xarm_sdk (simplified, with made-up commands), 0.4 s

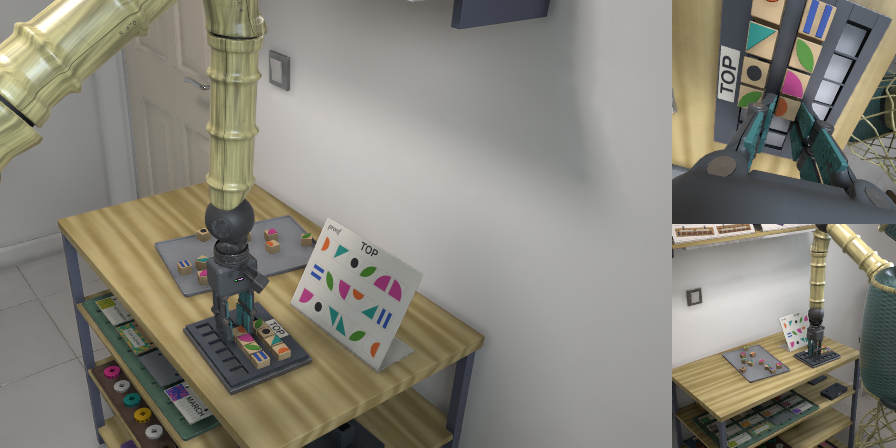R 492 -407 42, 1 -1 -100, -82 57 -1, 30. Base. Camera -412 -933 825, 83 30 -47, 36 -93 4
arm.set_servo_cartesian([491.7, -406.8, 42.5, -179.5, 0.0, -124.5])
arm.set_gripper_position(229)
base.move(0.0, 0.0, 0.0)

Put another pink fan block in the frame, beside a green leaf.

arm.set_servo_cartesian([493.0, -406.7, 55.2, -179.5, 0.0, -124.2])
arm.set_gripper_position(228)
